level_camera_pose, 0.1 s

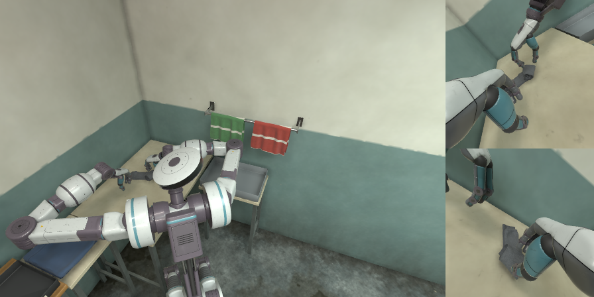R -506 1207 1358, -16 99 6, -90 -17 41, 40, tips 21 28 153, 30 89 155, 6 89 155. L -637 1172 1174, 0 100 0, -18 0 -98, 44, tips 22 -26 153, 30 -90 155, 6 -91 154. Base. Camera 2093, 0 59 80, 100 -1 0
R374802590484599506410483541040t500500500i500500500m500500500 L341793543500600500482500402044t500500500i500500500m500500500 B500500500

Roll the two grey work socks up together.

R374802590483598507411482542039t500501500i500498500m500498500 L341793544t499499500
